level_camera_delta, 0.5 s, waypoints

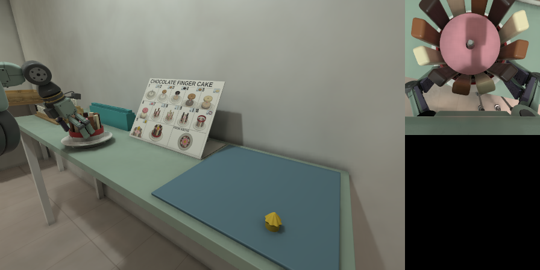R -492 236 712, 15 93 34, 92 0 -40, 120. Base. Camera 295, 1 32 95, 100 -2 0

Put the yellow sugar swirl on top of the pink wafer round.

R500403485499501500500
